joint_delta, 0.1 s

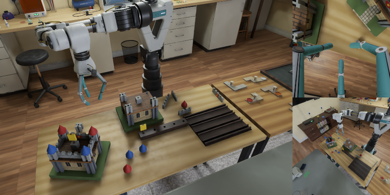R joints 109 103 -90 109 -90 104 -63, 322 -523 160, 0 -2 -100, -35 -94 2, 52, tips 0 -32 199, 28 16 199, -28 16 199. Torso joints 274. Base. Camera 1082 -665 720, -69 38 -61, 51 86 -4

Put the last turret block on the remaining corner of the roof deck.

R512530460429471470449501t500500500i500500500m500500500 T502 B500500500
